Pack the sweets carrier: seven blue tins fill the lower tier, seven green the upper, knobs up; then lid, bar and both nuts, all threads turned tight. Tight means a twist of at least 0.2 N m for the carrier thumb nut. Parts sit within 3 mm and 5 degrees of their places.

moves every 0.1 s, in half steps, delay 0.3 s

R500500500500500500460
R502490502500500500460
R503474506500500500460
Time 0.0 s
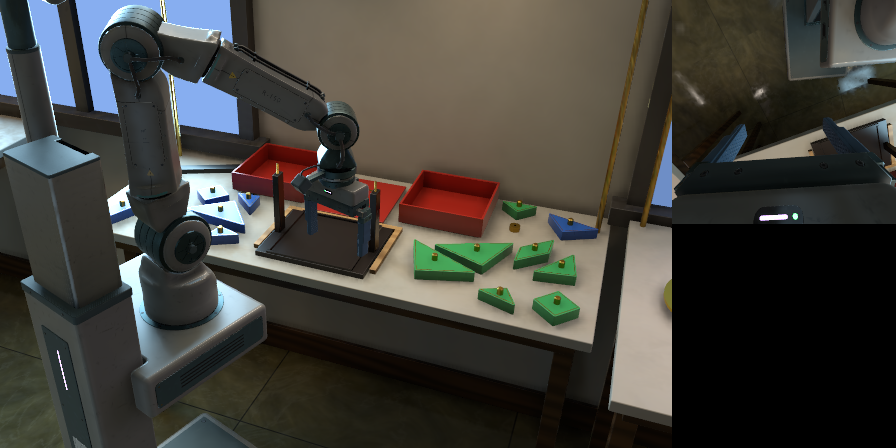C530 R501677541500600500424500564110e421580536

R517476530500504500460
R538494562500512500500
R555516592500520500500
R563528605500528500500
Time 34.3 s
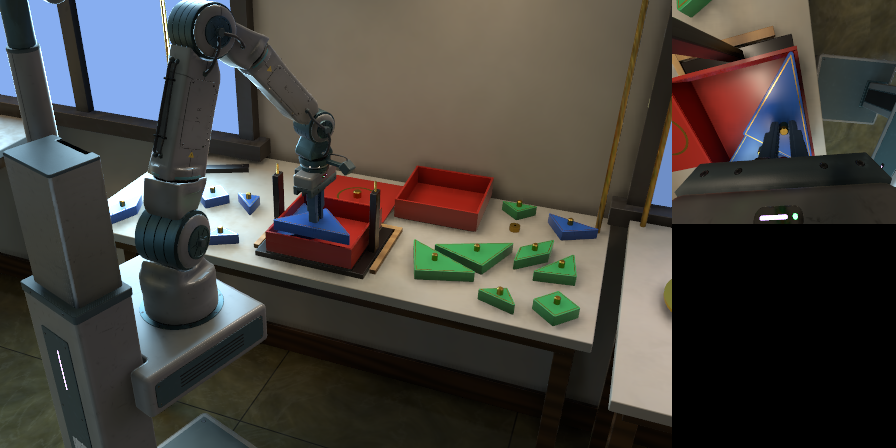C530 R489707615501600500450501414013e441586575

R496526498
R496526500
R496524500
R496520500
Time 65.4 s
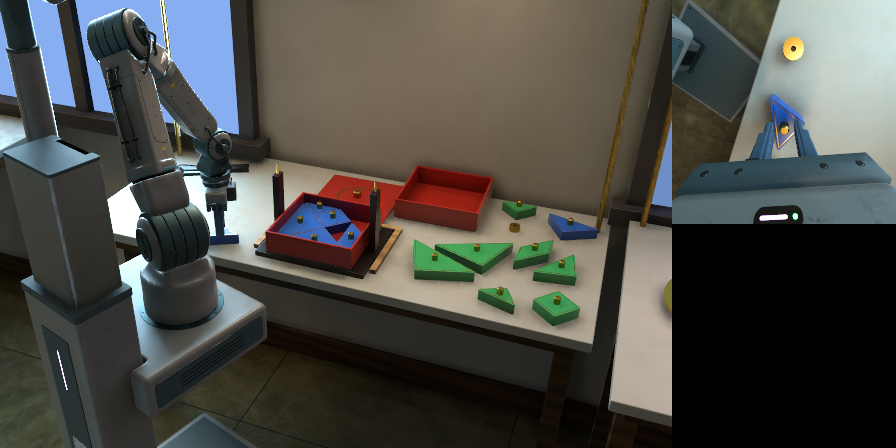C530 R431725634501600500491500600028e398595593

hold
hold
hold
hold
hold
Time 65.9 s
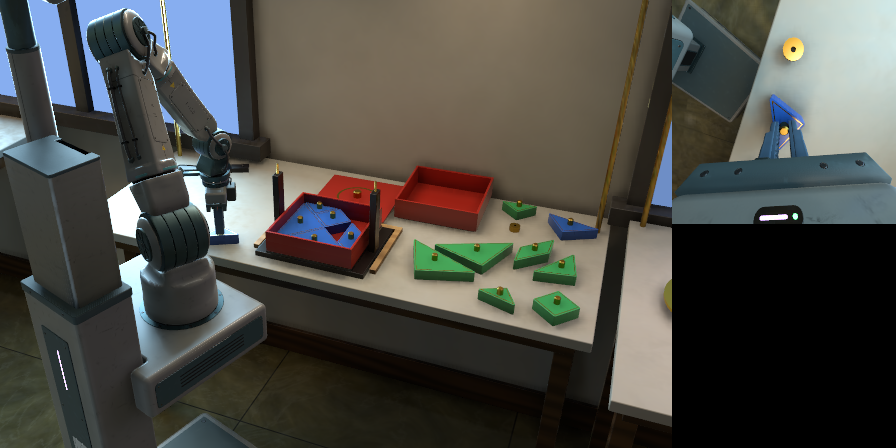C530 R431725634501600500491500600013e398595593

R502472500500498500500
R506442499500490500500
R526416487500464500500
R551406473500436500500
R579422458500418500500e579456420
R598450446498408500500
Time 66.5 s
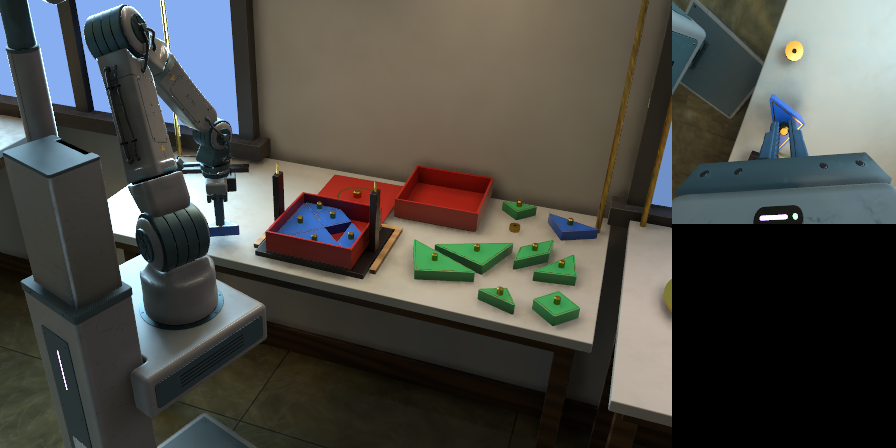C530 R432717634501600501484499599013e399592588

R613474444498404498500
R624488445498412498500
R631494456498440498500
R635496474498470500500
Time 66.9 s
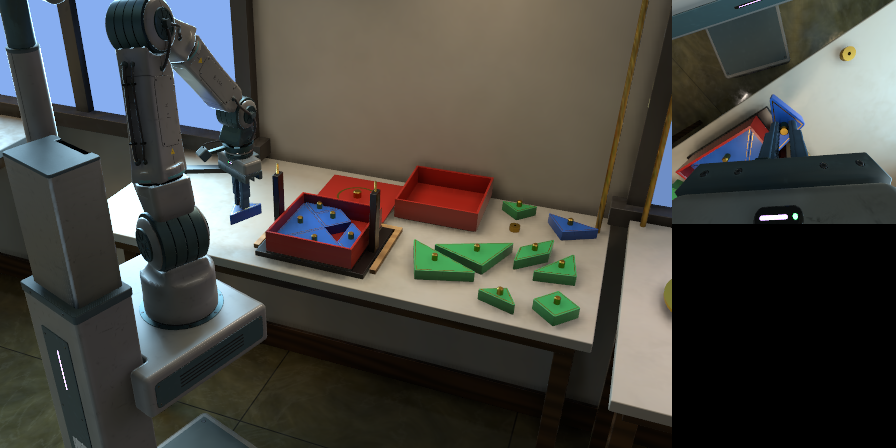C530 R449702624500600501429499570013e415583571

R636498504500488500500
R633500536e533542606
R615504554
R593510554
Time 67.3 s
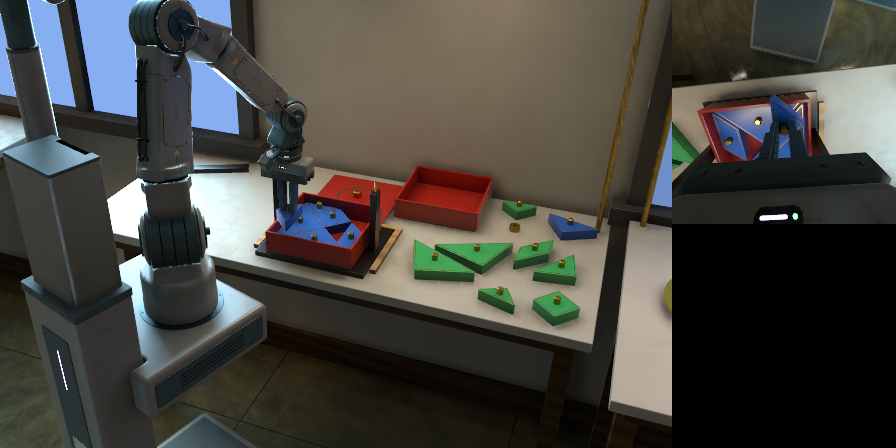C530 R478701616499600500408500539013e425583573

R559518536
R526526519
R507518507
hold
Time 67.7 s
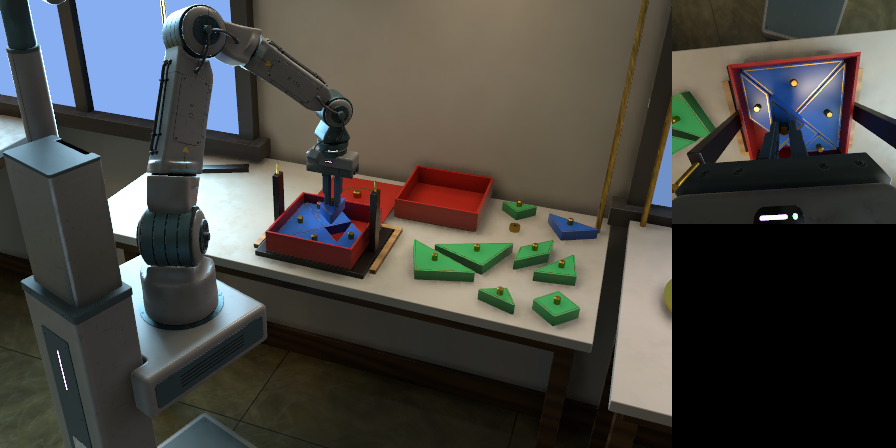C530 R501702626500600500407500538013e433593594

hold
R498500500
hold
hold
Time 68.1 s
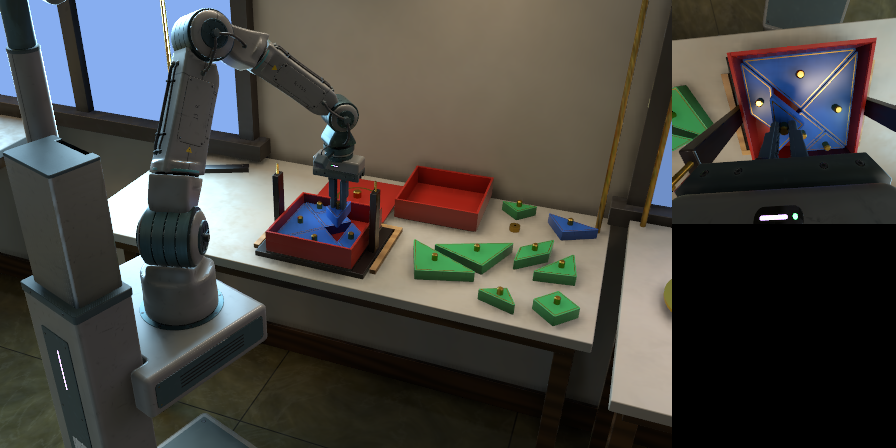C530 R503705628500600500408500538013e436596598

R500504500
R500510500
R500522500
R500530500
R500528500
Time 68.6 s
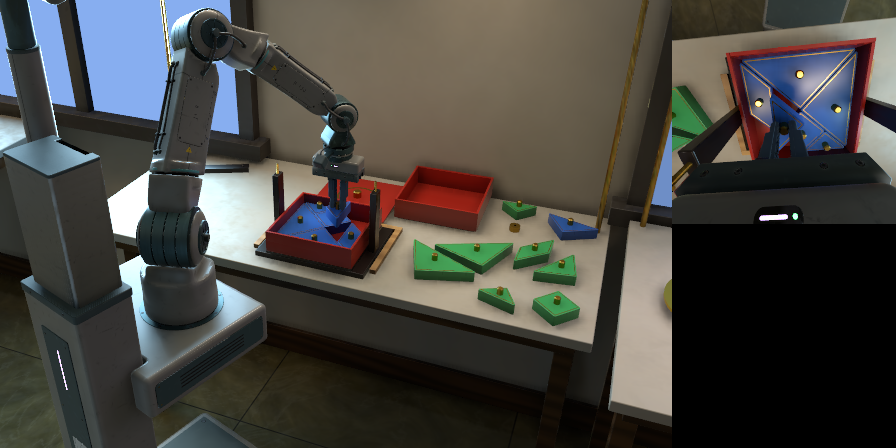C530 R502705628500600500408500538013e436596598

R500520500
R500510498
hold
hold
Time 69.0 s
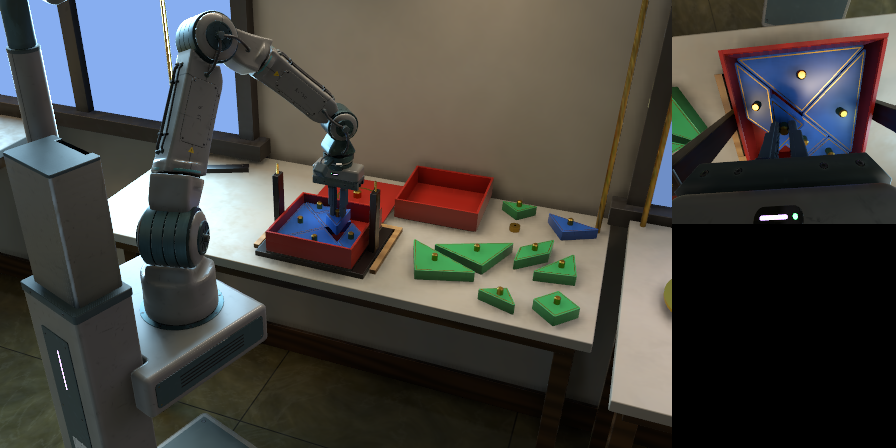C530 R502711628500600500408500538013e438598601

hold
hold
R500500500500500498500
R500502502
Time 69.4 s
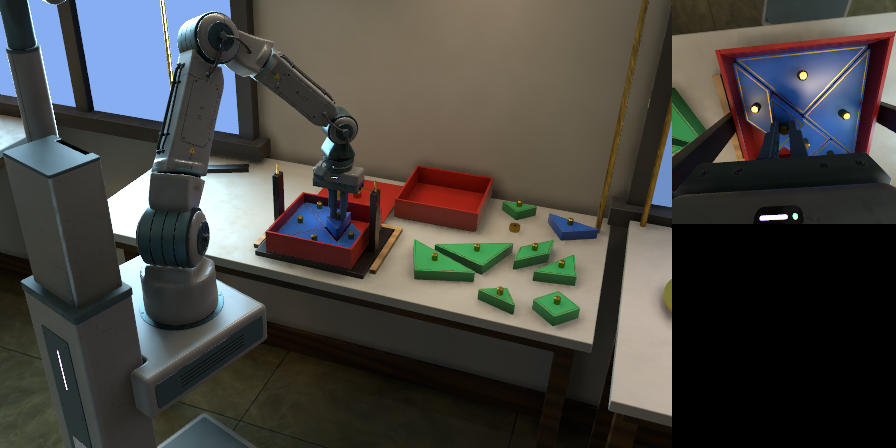C530 R502712627500600500408500538013e439598601

R500506502
R500510500
R500512498
R500512498
R500510500
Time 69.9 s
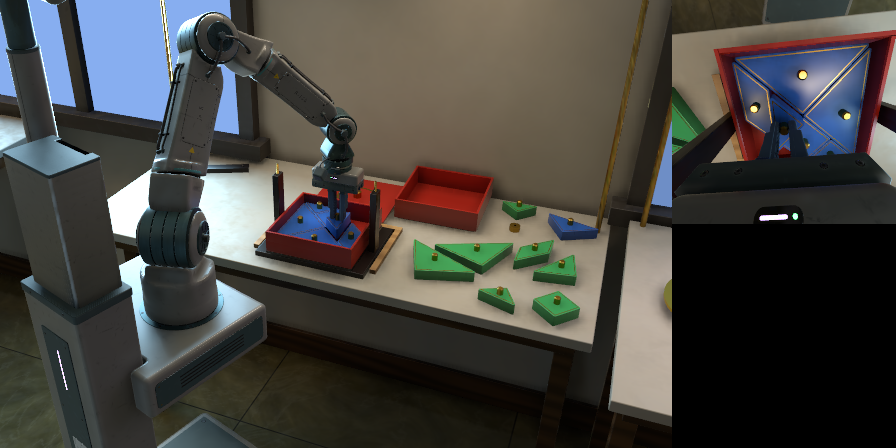C530 R502713628501600500408501538013e438599601

R500510500
R500512498
R500512498
R500510500
